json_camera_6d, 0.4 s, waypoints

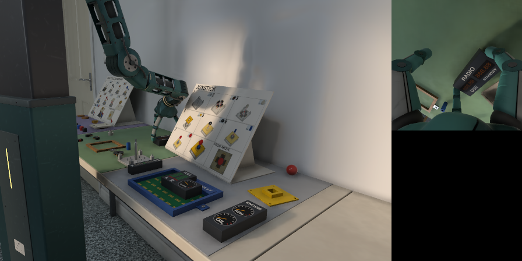R -151 8 1212, -20 87 45, 56 48 -68, 120, tips 0 -63 153, 60 35 153, -63 36 153. Base. Camera 1122, 3 -98 -22
{"arm": {"position": [-0.151, 0.008, 1.212], "rotation": [0.803, -0.114, 0.585, 0.561, 0.478, -0.676], "gripper": 0.120, "thumb": [0.000, -0.063, 0.153], "index": [0.060, 0.035, 0.153], "middle": [-0.063, 0.036, 0.153]}, "base": [0.000, 0.000, 0.000]}

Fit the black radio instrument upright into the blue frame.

{"arm": {"position": [-0.151, -0.037, 1.202], "rotation": [0.803, -0.114, 0.585, 0.561, 0.478, -0.676], "gripper": 0.105, "thumb": [0.000, -0.063, 0.153], "index": [0.048, 0.028, 0.154], "middle": [-0.050, 0.029, 0.154]}, "base": [0.000, 0.000, 0.000]}
